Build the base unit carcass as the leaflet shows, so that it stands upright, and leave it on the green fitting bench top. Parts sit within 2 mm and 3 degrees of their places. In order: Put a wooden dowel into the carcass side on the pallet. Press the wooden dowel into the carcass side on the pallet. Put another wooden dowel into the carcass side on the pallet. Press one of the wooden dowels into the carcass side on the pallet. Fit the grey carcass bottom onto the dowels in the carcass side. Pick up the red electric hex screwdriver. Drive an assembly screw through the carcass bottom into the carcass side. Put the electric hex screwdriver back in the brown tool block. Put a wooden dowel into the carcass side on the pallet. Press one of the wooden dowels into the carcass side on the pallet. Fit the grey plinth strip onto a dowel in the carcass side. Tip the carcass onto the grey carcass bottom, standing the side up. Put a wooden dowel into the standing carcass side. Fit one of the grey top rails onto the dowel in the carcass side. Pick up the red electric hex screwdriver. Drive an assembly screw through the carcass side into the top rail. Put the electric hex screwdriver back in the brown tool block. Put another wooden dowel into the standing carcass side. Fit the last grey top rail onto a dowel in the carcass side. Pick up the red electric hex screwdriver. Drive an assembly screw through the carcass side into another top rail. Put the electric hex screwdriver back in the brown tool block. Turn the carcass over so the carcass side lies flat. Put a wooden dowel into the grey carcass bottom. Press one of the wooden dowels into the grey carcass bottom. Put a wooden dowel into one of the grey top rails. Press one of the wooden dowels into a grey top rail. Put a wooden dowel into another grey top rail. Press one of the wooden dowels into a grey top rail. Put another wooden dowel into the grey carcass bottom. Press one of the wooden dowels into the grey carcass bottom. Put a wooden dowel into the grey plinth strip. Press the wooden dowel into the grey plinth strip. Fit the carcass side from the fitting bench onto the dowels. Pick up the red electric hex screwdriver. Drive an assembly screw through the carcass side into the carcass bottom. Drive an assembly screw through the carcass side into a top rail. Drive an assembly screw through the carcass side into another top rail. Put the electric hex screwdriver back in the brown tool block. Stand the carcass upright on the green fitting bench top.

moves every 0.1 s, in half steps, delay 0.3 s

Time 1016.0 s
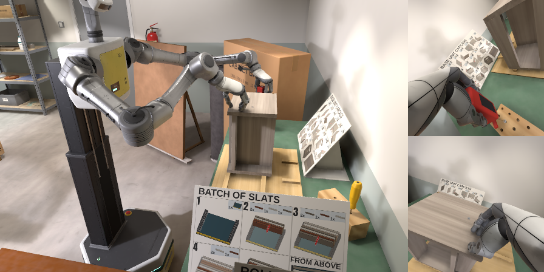C527 R529602532512593534597497476024t515531634i524570636m507571635r489572631e441591460 L580632641507600499432506574036t512490636i525439636m504437638r488447632e478591687

Lt498452490
Lt498452490
Lt498452490
Lt498452490
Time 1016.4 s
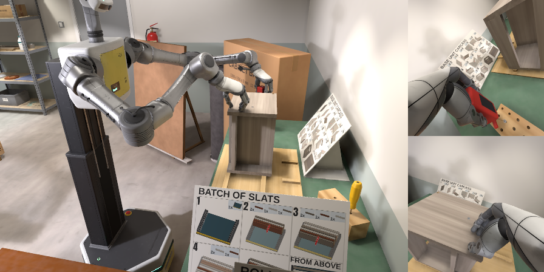C527 R529602532512593534597497476024t515531634i524570636m507571635r489571631e441591460 L580632642506600499432505574036t512490636i525439636m504437638r488447632e478591687

Rr497512505 L501496496t498452490
Lt498452490
L501494496t498452490
L499492497t498452490
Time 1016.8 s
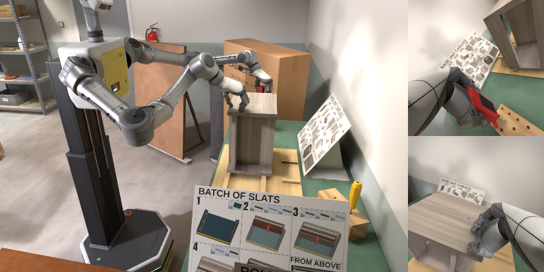C527 R529602532512593534597497476024t515531634i524570636m507571635r489571631e441591460 L580632642507600498432506574036t512490636i525439636m504437638r488447632e478591687

L499492497t498452490
Rr498513504 L499492497t497452490
L500488496t497452490
L501486498t497452490
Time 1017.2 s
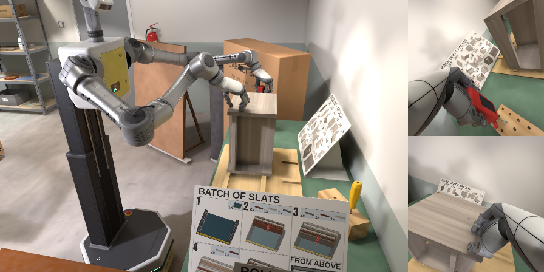C527 R529602532512593534597497476024t515531634i524570636m507571635r488571632e441591460 L580631642507600498432506574036t512490636i525439636m504437638r488447632e478591687

L501486498t497452490
L499486497t497452490
L500486496t497452490
L500490496t497452490
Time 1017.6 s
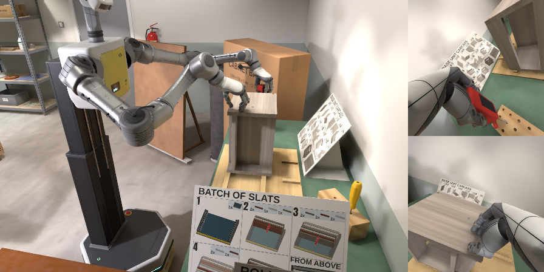C527 R529602532512593534597497476024t515531634i524570636m507571635r489571632e441591460 L580629642507600498432506574036t512490636i525439636m504437638r488447632e478589687

Lt497452490
Rr498513503 Lt497452490
Lt497452490
L501492498t497452490
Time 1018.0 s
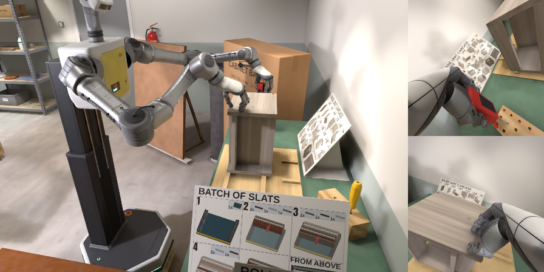C527 R529602532512593534597497476024t515531634i524570636m507571635r489571632e441591460 L580627641507600498432506574036t512490636i525439636m504437638r488447632e479589687

L499470497t496452490
L500450496t496452490
Rr498513505 L498442489t496452490
L499440476t496452490
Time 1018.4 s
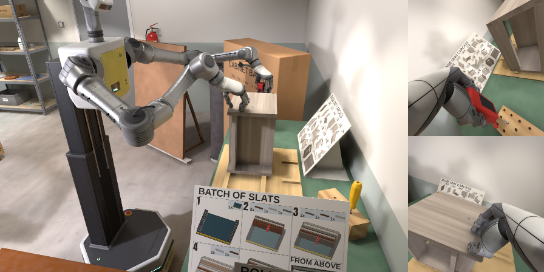C527 R529602532512593534597497476024t515531634i524570636m507571635r489571630e441591460 L580625642507600498432506574036t512490636i525439636m504437638r488447632e479588688

L500432455t496452490e520464482
L500426438t496452490
L500420429t496452490
L498420426t496452490
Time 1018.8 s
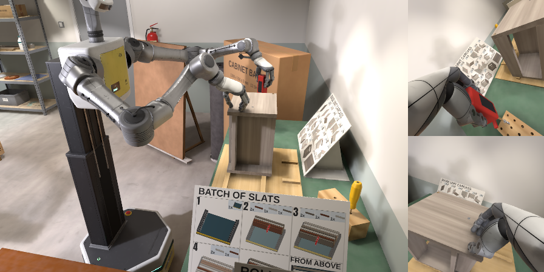C527 R529602532512593534597497476024t515531634i524570636m507571635r489572631e441591460 L580612637507600498432506574036t512490636i525439636m504437638r488447632e481581686

L498420426t496452490
L499418425t496452490
Rr498512505 L498416426t496452490
L498418426t496452490
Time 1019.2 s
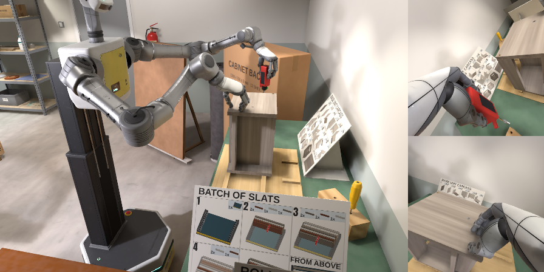C527 R529602532512593534597497476024t515531634i524570636m507571635r489572631e441591460 L580595621507600499432505574036t512490636i525439636m504437638r488447632e487574678

L498420426t495452490
L498420426t495452490
L498418426t495452490
Rr497512505 L498418426t495452490
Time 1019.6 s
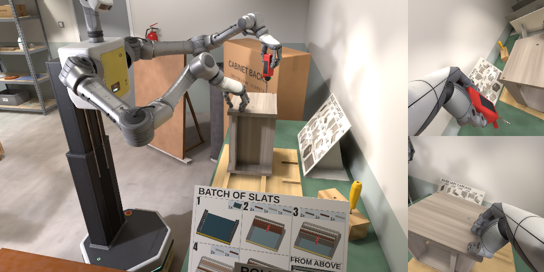C527 R529602532512593534597497476024t515531634i524570636m507571635r489571631e441591460 L580577606506600499432505574036t512490636i525439636m504437638r488447632e493564666

L498418426t495452490
L500420427t495452490
L500422429499500497500t495452490
L499436437t495452490
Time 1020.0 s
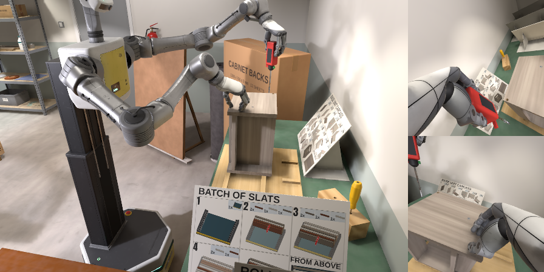C527 R529602532512593534597497476024t515531634i524570636m507571635r489571631e441591460 L580559590506600499433505574036t512490636i525439636m504437638r488447632e496551651

Rr497513504 L498468450t495452490
L500500466t495452490
L502522484500500500500t495452490
L501528496t494452490
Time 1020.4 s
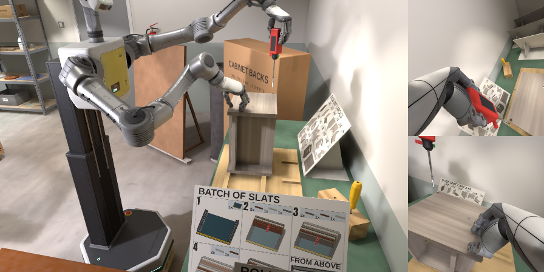C527 R529602532512593534597496476024t515531634i524570636m507571635r489571632e441591460 L579546576507600498433506574036t512490636i525439636m504437638r488447632e495540636

L500518500t494452490
Lt494452490
Lt494452490
Lt494452490r500500499
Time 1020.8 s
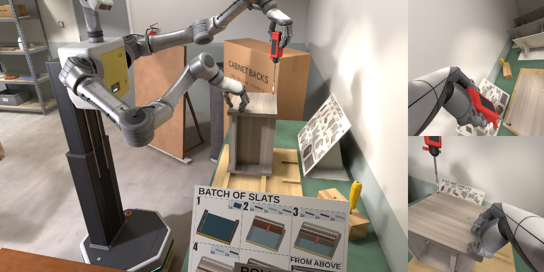C527 R529602532512593534597497476024t515531634i524570636m507571635r489571631e441591460 L580551574507600498433506574036t512490636i525439636m504437638r488447632e496543636

Lt494452490
Rr498512504 Lt494452490
L500500500t494452490
Lt494452490
Lt494452489
Lt494452489
Lt493452489
L498500499t493452490
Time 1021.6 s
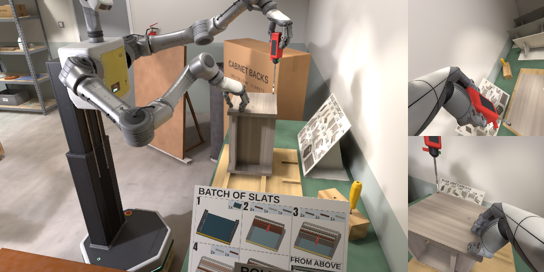C527 R529602532512593534597497476024t515531634i524570636m507571635r489571631e441591460 L580551575507600498433506574036t512490636i525439636m504437638r488447631e496543636

L500502500t493452490
Rr497512504 L502504501t493452490r500500501
L500504500t493452490
L498504499t493452490
L500504500t493452490e498498499
Lt493452490e499494497
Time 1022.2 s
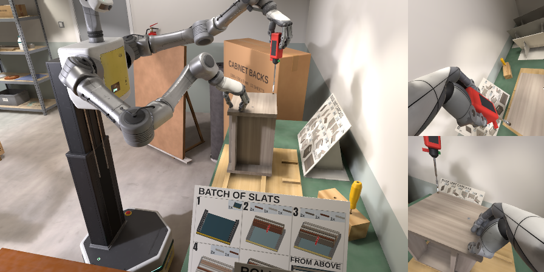C527 R529602532512593534597497476024t515531634i524570636m507571635r489571631e441591460 L580552575507600498433506574036t512490636i525439636m504437638r488447631e496544637

Lt493452490
L498500499t493452490
Lt493452490
Lt492452490
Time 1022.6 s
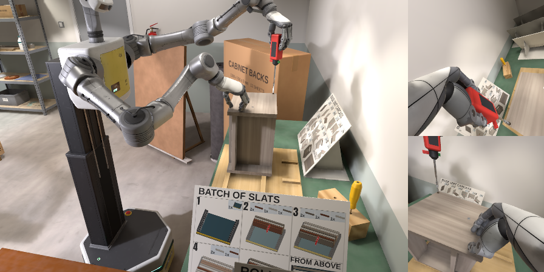C527 R529602532512593534597497476024t515531634i524570636m507571635r489571631e441591460 L580553575507600498433506574036t512490636i525439636m504437638r488447632e496544638

Rr497512503 Lt492452490
L501498498t492452489
L501500498t492452489
L499502497t492452489
L499504497t492452490
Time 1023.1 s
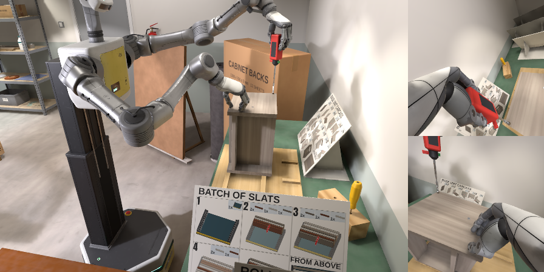C527 R529602532512593534597497476024t515531634i524570636m507571635r489572631e441591460 L580553575507600498433506574036t512490636i525439636m504437638r488447632e496544638

Rr497512505 L501504498t492452490
L501506498t492452490
L499508497t492452489
Rr498511505 L498508499t492452489
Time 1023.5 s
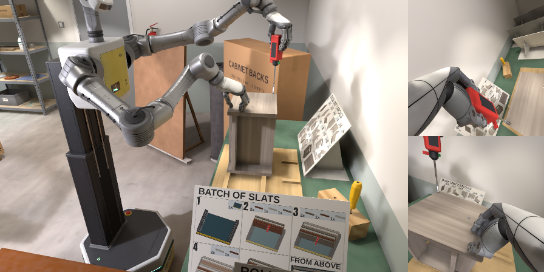C527 R529602532512593534597497476024t515531634i524570636m507571635r488572630e441591460 L580554575507600498433506574036t512490636i525440636m504438637r488447632e496545638

L498506499t492452489
Lt492452489i494529484m502520490
L501498498t492452489
Lt492451489m502520489
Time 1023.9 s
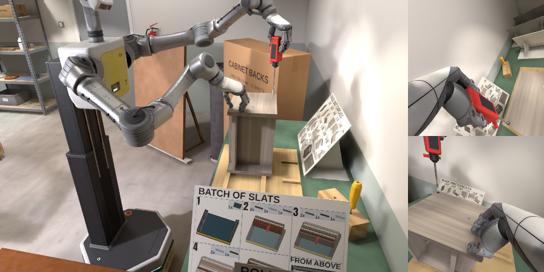C527 R529602532512593534597497476024t515531634i524570636m507571635r489571631e441591460 L580556575507600498433506574036t512490636i525440636m504438637r488447632e496547639

L499498497t492451489m504521488r500499500
L499502497t491451489m501519490
L498506499t491451489m495513494
L500508500t491451489m499517491
